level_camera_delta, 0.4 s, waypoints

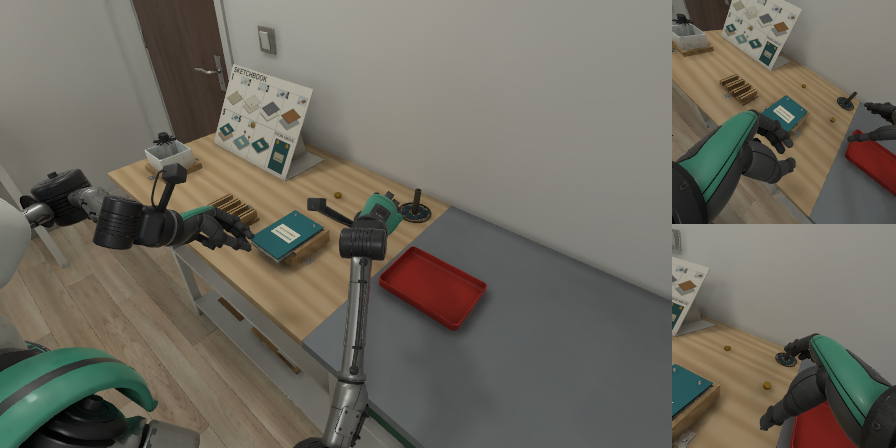R 61 487 606, -13 81 57, 56 -42 72, 96, tips 15 -12 123, 21 106 124, 4 106 125, -13 107 122, -28 104 102. L -177 452 504, 75 67 3, 19 -18 -97, 13, tips 15 -33 124, 24 -61 125, 6 -60 125, -10 -40 66, -22 -39 60. Base. Camera 638, 0 63 78, 100 1 0

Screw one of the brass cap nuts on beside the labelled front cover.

R500500500t500500500 L500500501500500500501t500500500i500500500m500500500l500500500 B567547505
